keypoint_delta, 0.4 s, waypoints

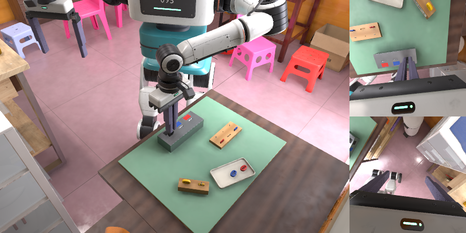R -366 458 772, 0 100 0, -98 0 19, 128. L -15 635 593, 0 100 0, -70 0 -71, 7. Base. Camera 728, 0 70 71, 100 0 0

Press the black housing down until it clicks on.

R500500501 L500528501496500497502500504
